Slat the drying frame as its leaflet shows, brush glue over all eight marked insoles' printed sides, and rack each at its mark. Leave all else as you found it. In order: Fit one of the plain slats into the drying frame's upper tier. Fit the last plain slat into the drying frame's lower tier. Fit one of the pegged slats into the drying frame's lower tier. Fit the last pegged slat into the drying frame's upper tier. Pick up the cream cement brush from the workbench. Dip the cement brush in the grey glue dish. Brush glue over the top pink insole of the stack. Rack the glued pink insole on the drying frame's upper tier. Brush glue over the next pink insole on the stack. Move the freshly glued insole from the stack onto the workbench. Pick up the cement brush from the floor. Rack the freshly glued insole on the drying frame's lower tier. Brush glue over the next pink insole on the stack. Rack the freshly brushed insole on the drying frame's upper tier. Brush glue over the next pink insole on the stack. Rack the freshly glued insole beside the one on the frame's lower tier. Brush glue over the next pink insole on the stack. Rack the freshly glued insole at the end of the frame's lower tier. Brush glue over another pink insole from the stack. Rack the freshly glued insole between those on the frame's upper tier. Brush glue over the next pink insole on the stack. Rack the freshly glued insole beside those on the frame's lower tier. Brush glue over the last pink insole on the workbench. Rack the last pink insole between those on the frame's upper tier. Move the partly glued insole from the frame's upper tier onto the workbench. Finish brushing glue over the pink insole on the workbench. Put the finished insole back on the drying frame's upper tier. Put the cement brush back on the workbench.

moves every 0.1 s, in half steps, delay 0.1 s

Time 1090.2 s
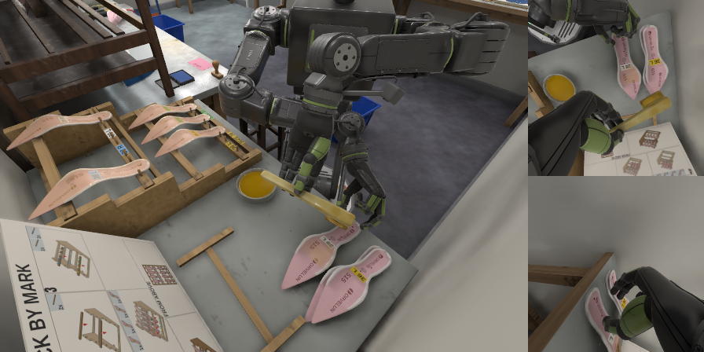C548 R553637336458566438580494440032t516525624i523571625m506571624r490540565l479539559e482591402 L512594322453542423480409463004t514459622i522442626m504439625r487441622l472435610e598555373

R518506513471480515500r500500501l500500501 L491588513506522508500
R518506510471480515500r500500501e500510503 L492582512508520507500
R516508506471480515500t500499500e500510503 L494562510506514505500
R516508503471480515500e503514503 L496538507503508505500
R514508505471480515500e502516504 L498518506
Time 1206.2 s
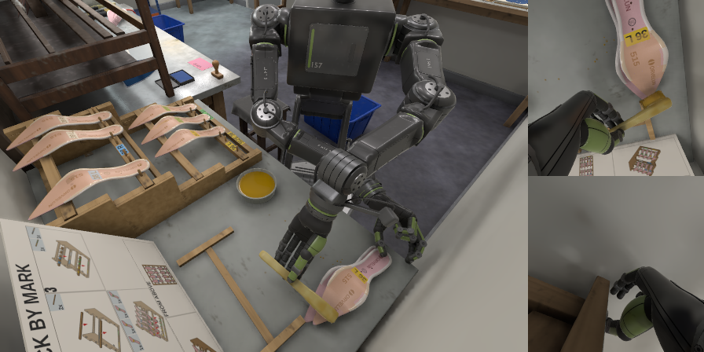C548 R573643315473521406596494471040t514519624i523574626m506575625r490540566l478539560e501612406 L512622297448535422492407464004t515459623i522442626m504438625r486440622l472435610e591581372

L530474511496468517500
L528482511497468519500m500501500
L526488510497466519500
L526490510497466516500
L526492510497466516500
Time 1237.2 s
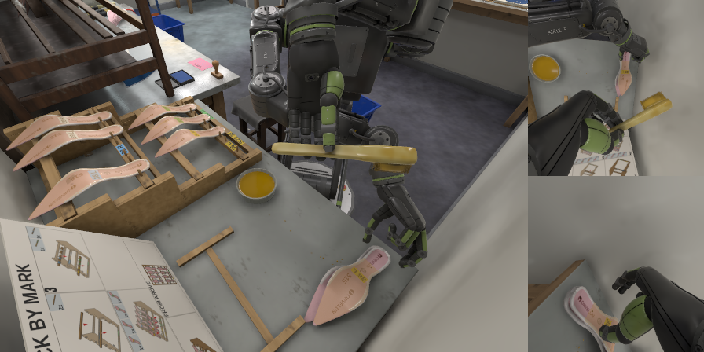C548 R559630311464585461569496428065t515507625i523586626m506586625r490540566l478539560e503586398 L519556314495534406478408468004t515459622i521442626m504438626r486440621l472435610e572542387

R479494487523514486500e524478497
R485496492516512490500e523484498 L502498504
R493496496510506495500e518492500
R497496500504502498500e510496501
hold
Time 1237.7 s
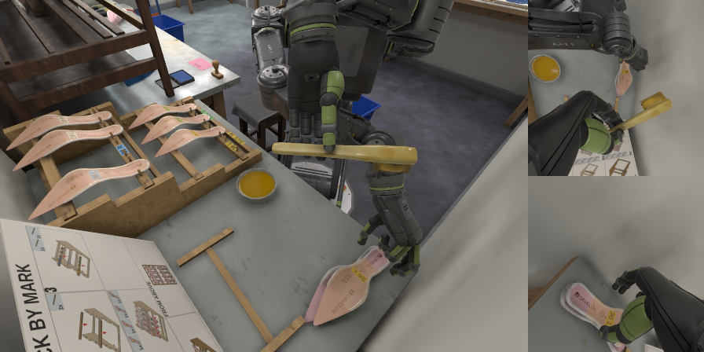C548 R556629309468592476563502422065t515507625i523586626m506586625r490540566l478539560e508582397 L519556314495534406478408468004t515459622i521442626m504438626r486440621l472435610e572542387

hold
hold
hold
hold
R500500503
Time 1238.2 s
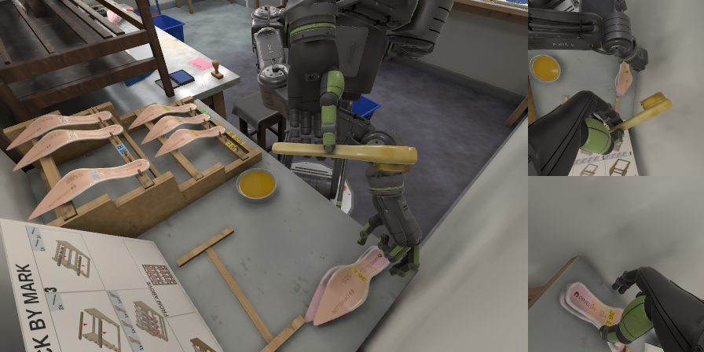C548 R556629309468591476563502422065t515507625i523586626m506586625r490540566l478539560e508582397 L519556314495534406478408468004t515459622i521442626m504438626r486440621l472435610e572542387

R502500504
hold
hold
hold
hold
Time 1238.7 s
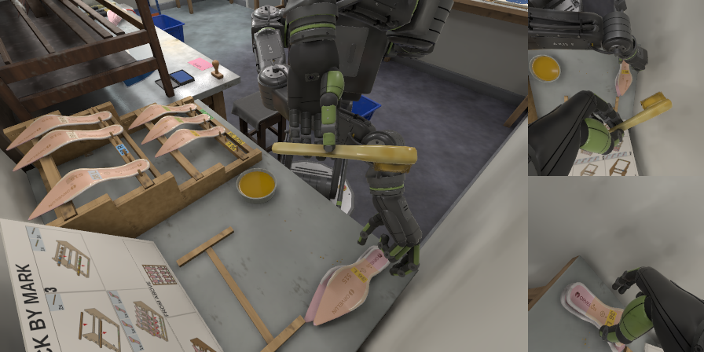C548 R556630309468591476563502422065t515507625i523586626m506586625r490540566l478539560e508582397 L519556314495534406478408468004t515459622i521442626m504438626r486440621l472435610e572542387

hold
hold
hold
hold
hold
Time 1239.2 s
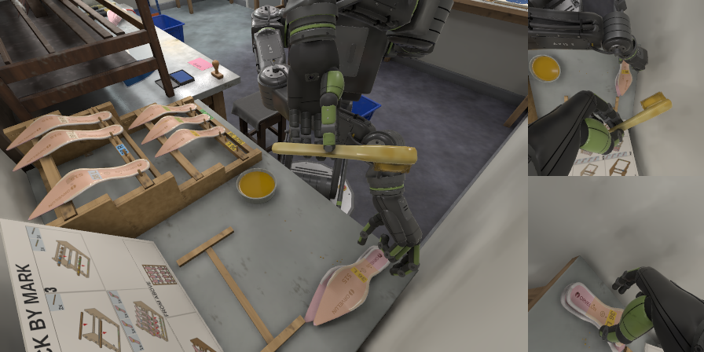C548 R556630309468591476563502422065t515507625i523586626m506586625r490540566l478539560e508582397 L519556314495534406478408468004t515459622i521442626m504438626r486440621l472435610e572542387

hold
hold
hold
hold
hold
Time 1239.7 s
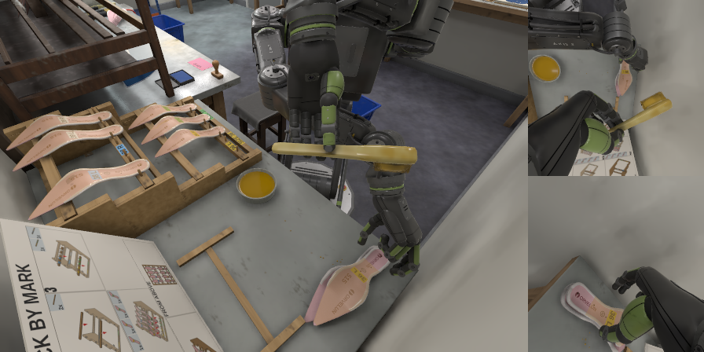C548 R556630309468591476563502422065t515507625i523586626m506586625r490540566l478539560e508582397 L519556314495534406478408468004t515459622i521442626m504438626r486440621l472435610e572542387

hold
hold
hold
hold
hold
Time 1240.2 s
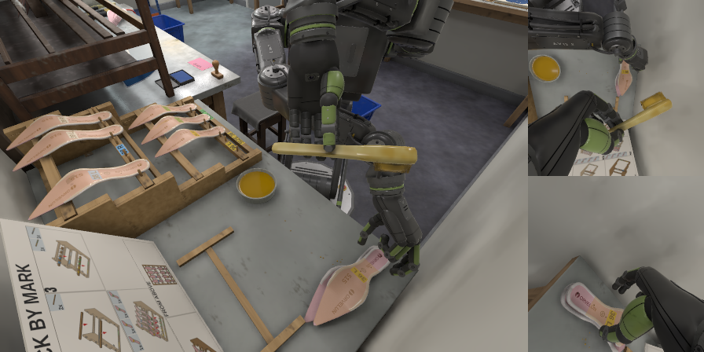C548 R556630309468591476563502422065t515507625i523586626m506586625r490540566l478539560e508582397 L519556314495534406478408468004t515459622i521442626m504438626r486440621l472435610e572542387

hold
hold
hold
hold
hold
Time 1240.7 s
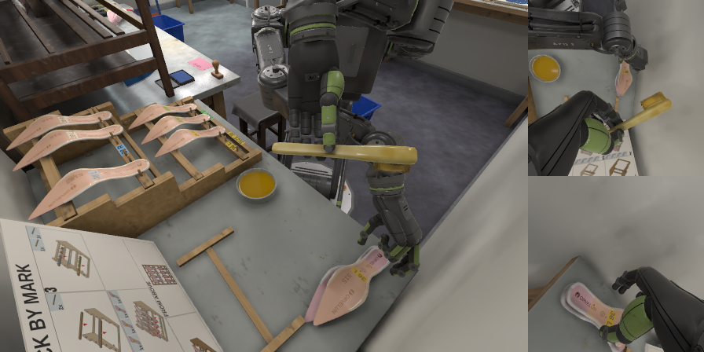C548 R556630309468591476563502422065t515507625i523586626m506586625r490540566l478539560e508582397 L519556314495534406478408468004t515459622i521442626m504438626r486440621l472435610e572542387

hold
hold
hold
hold
R493514499
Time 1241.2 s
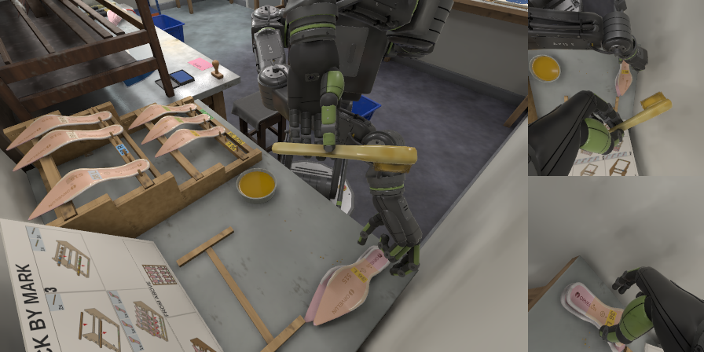C548 R556630309468591476563502422065t515507625i523586626m506586625r490540566l478539560e508582397 L519556314495534406478408468004t515459622i521442626m504438626r486440621l472435610e572542387

R485530492
R482540490502498501500
R484538491
R487530494
R491522498
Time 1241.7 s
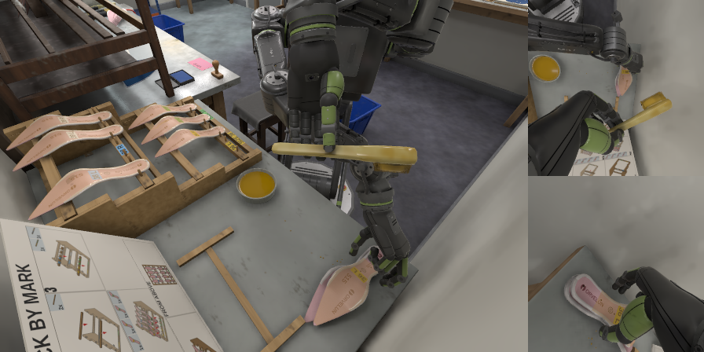C548 R552639307467592477563503423065t515507625i523586626m506586625r490540566l478539560e509587398 L519556314495534406478408468004t515459622i521442626m504438626r486440621l472435610e572542387

R497508500
R499500502
hold
hold
hold
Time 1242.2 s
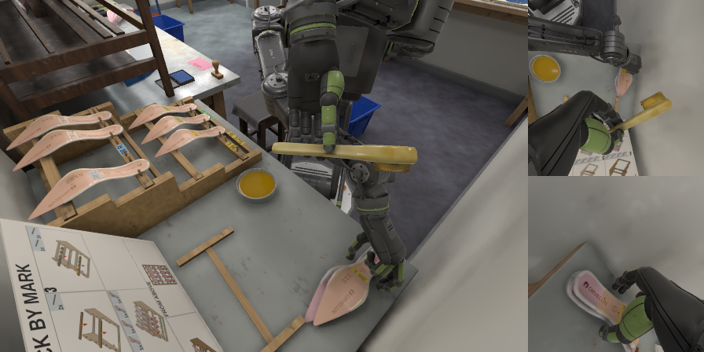C548 R552641306467592476564503423065t515507625i523586626m506586625r490540566l478539560e510588398 L519556314495534406478408468004t515459622i521442626m504438626r486440621l472435610e572542387

R499498504
Rt500501500i499500500m499500500
Rt502515500i498488500m497490500
hold
Ri499488500m499490500
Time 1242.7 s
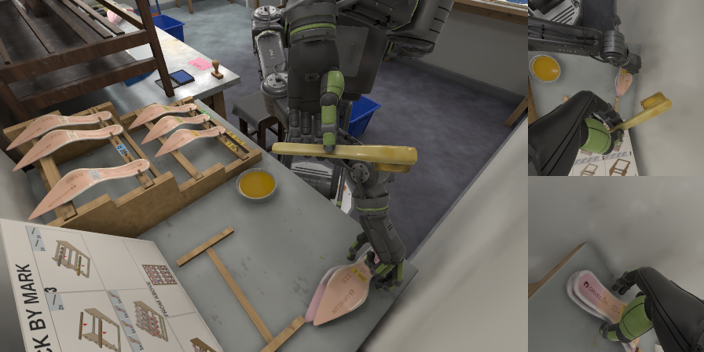C548 R552641306467591476564503423047t516517625i522578626m504579626r490540566l478539560e510588398 L519556314495534406478408468004t515459622i521442626m504438626r486440621l472435610e572542387

Rt501506500i499493500m500492500
Rt501508500i499491499m500492500
Rt501509499i499491498m500490499
Rt501510498
Rt501511498i500494499
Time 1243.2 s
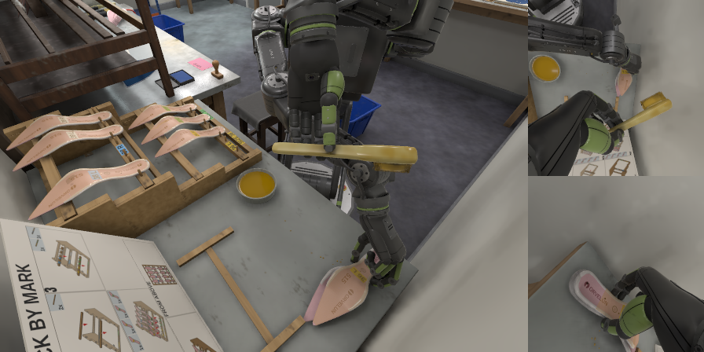C548 R552641306467591476564503423040t517517625i521572625m504573626r490540566l478539560e510588398 L519556314495534406478408468004t515459622i521442626m504438626r486440621l472435610e572542387

hold
Rt500512498i500496499
hold
hold
hold
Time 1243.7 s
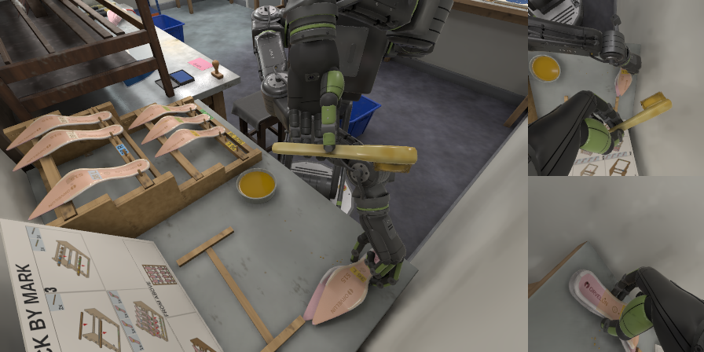C548 R552641306467591476564503423040t517517625i521572625m504573626r490540566l478539560e510588398 L519556314495534406478408468004t515459622i521442626m504438626r486440621l472435610e572542387

hold
R500492503
R500486503
R500480503
R500476503
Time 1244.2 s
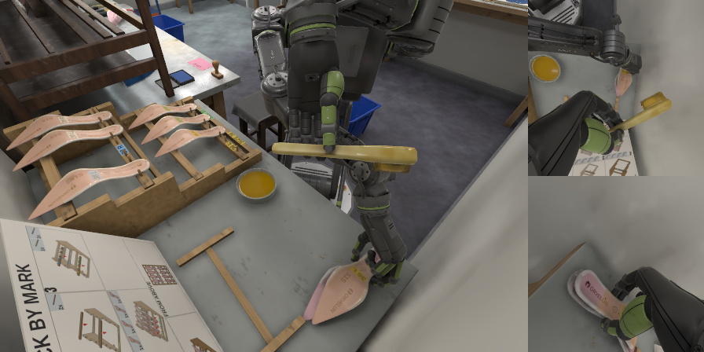C548 R552639306467592476563503423040t517518625i521572625m504573626r490540566l478539560e509587398 L519556314495534406478408468004t515459622i521442626m504438626r486440621l472435610e572542387

R500482503
hold
hold
hold
R500496503
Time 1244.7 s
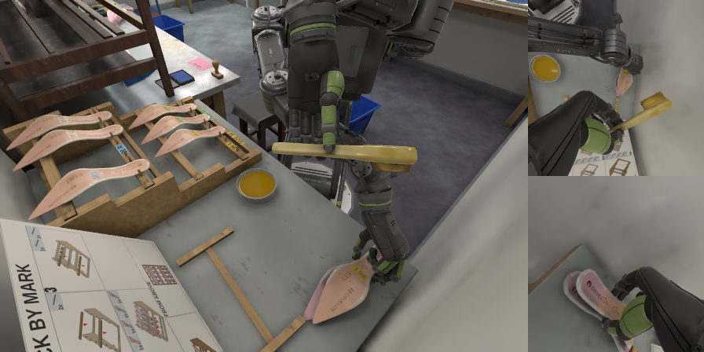C548 R552637306467592476563503423040t517518625i521572625m504573626r490540566l478539560e509586398 L519556314495534406478408468004t515459622i521442626m504438626r486440621l472435610e572542387

hold
hold
R492486509497496500500
R480472520494492500500
R461470532490486499500e397496506 L499500507502502501500
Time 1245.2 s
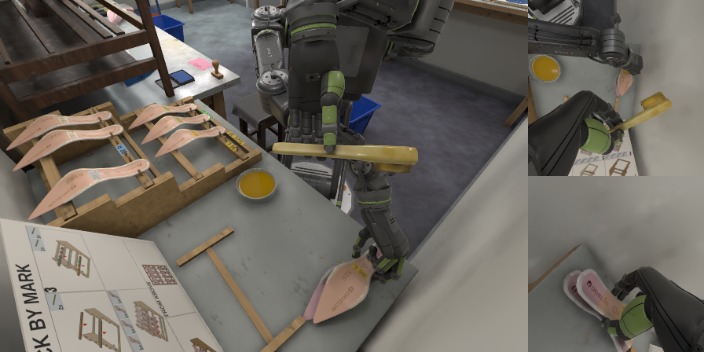C548 R550634308468591473566501425040t517518625i521572625m504573626r490540566l478539560e502586398 L519556314495534406478408468004t515459622i521442626m504438626r486440621l472435610e572542387

R445482545486478498500 L501504514503506503500e526496488
R431492554484472497500 L506512524506512505500e551492475
R426498560489468498500 L511520539511520509500e571498467
R425504562493466502500 L516528549515524513500e580510463
R425506559498466506500 L518532553518528516500
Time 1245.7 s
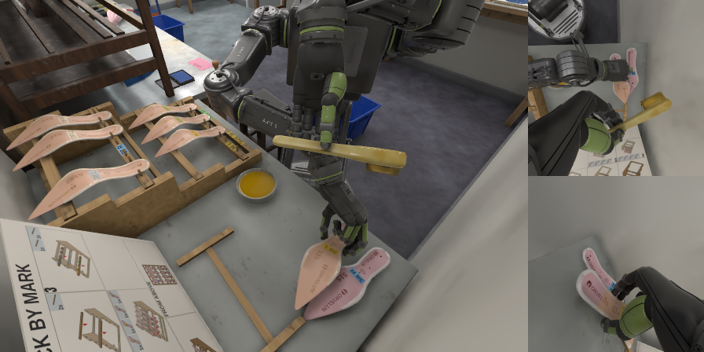C548 R532632321479587456583492445040t517518625i521572625m504573626r490540566l478539560e468588407 L520562322480540411480409464004t515459622i521442626m504438626r486440621l472435610e588542380

R427508553502466507500 L515532553519530514500
R428514549508464509500 L515534553519530514500
R435518544511468509500 L513534552519530514500
R453526533508476507500 L515534550519530514500
R470534522506484505500 L515534550518528516500
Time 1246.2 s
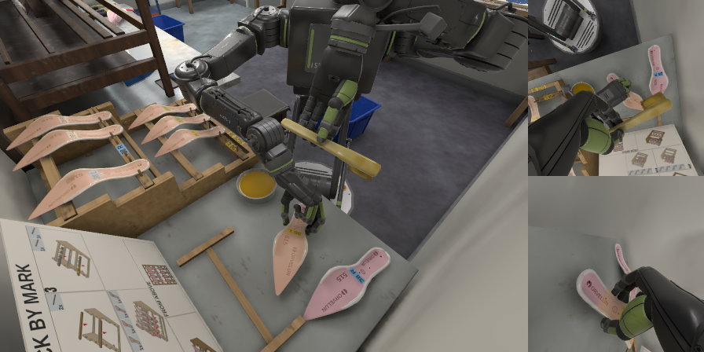C548 R515637333486588455596501471040t517518625i521572625m504573626r490540566l478539560e451588418 L522572336451550428480414454003t515459622i521442626m504438626r486440621l472435610e607551373

R486532509 L516534549518528516500
R497522503502498501500 L515536547517530514500
L514538544515532516500
R502500501 L513538543514532515500
L513540540514532515500
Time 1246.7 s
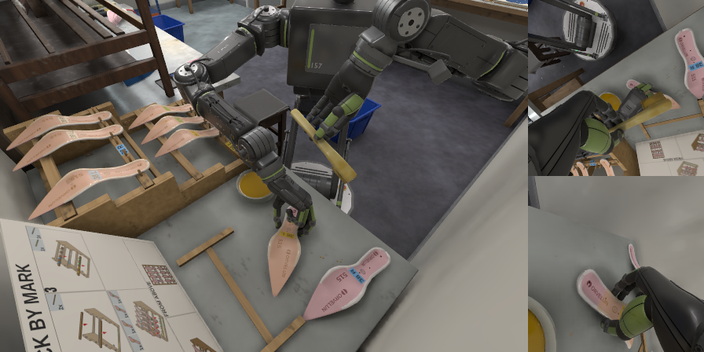C548 R513643334486589456597502475040t517518625i521572625m504573626r490540566l478539560e451590419 L525583349427550453478418447003t515459622i521442626m504438626r486440621l472435610e620564371

L512542537511532515500
L511542533510532516500
L511542530508532518500
L512544529507532517500
L512544529505532515500
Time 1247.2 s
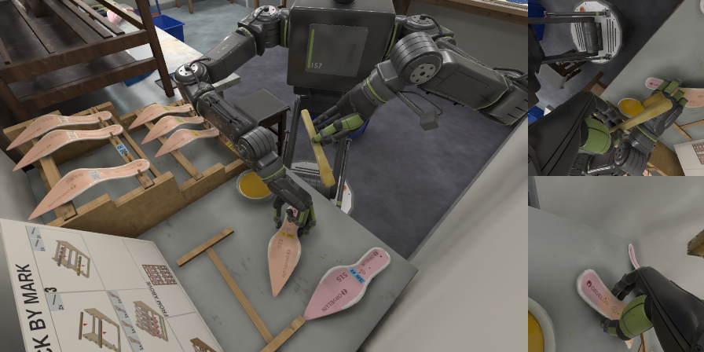C548 R513643334486589456597503475040t517518625i521572625m504573626r490540566l478539560e451590419 L527595359410540483474419447003t515459622i521442626m504438626r486440621l472435610e630580373

L510546528504534517500
L509544526505534518500
L507544525504532517500
L509546524504532517500
L507552522504532517500
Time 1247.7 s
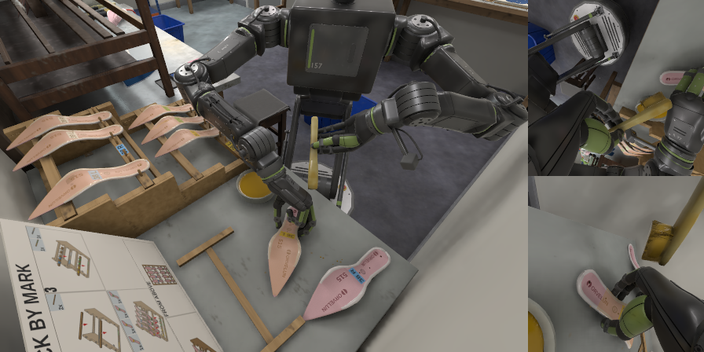C548 R513643334486589456597503475040t517518625i521572625m504573626r490540566l478539560e451590419 L529607367404525514471417452003t515459622i521442626m504438626r486440621l472435610e635594376

L502552515502528515500
L497552503501516508500
L495542493500506503500
L497522495
hold
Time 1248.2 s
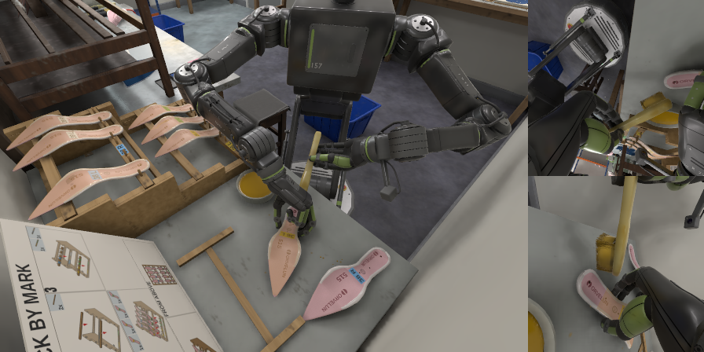C548 R513643334486589456597503475040t517518625i521572625m504573626r490540566l478539560e451590418 L529619368406518528471416455003t515459622i521442626m504438626r486440621l472435610e634602378

hold
hold
hold
hold
hold
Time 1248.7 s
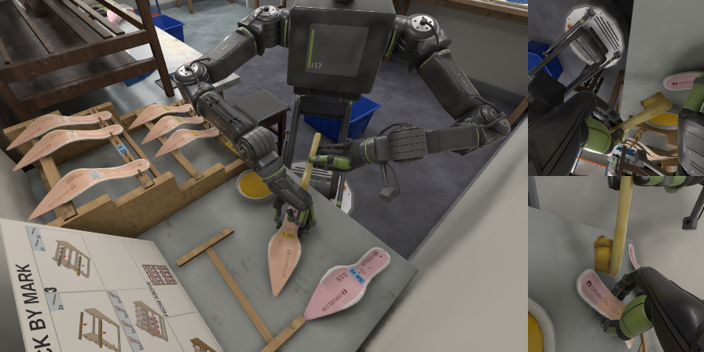C548 R513643334486589456597503475040t517518625i521572625m504573626r490540566l478539560e451590418 L529619368406518528471416455003t515459622i521442626m504438626r486440621l472435610e634602378

hold
hold
hold
hold
hold
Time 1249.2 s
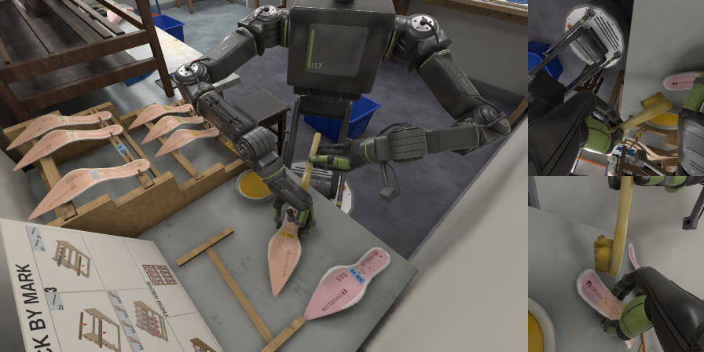C548 R513643334486589456597503475040t517518625i521572625m504573626r490540566l478539560e451590418 L529619368406518528471416455003t515459622i521442626m504438626r486440621l472435610e634602378

R500500503 L495504488501502498500
R500502503 L491512468
L484518451503504497500
L482522442503504497500
L484516449
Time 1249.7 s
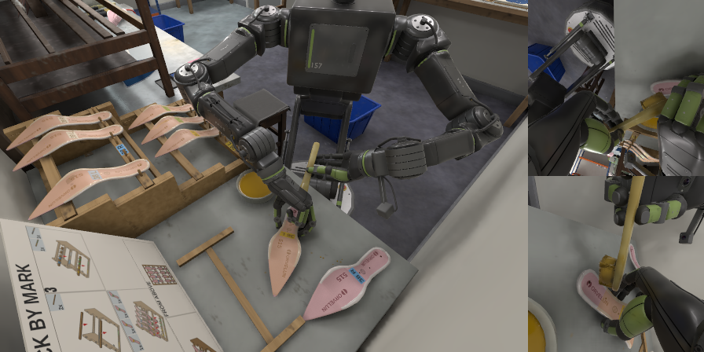C548 R513643334486589456597503475040t517518625i521572625m504573626r490540566l478539560e451590419 L526623358407519531468417454003t515459622i521442626m504438626r486440621l472435610e625601376

L488510465
L497514495498500499500
L505522518
L512518537
L519510551
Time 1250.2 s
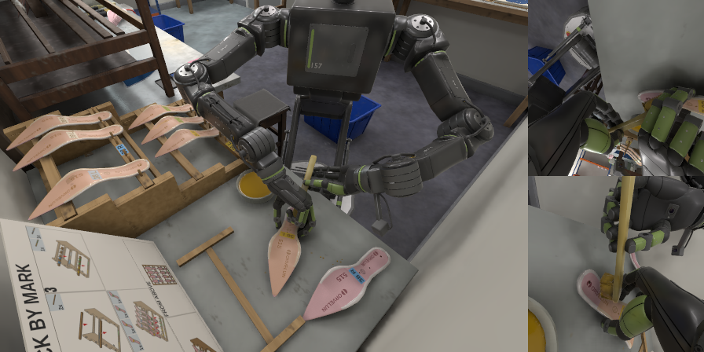C548 R513643334486589456597503475040t517518625i521572625m504573626r490540566l478539560e451590419 L526628358407520531467417454003t514459622i521443626m504438626r486437622l472435610e624603376

L519502557m500501499r501505498
L516496549501500498500m500502498
L505494515m500503498
R500498500 L493492478
L479484442m500503499
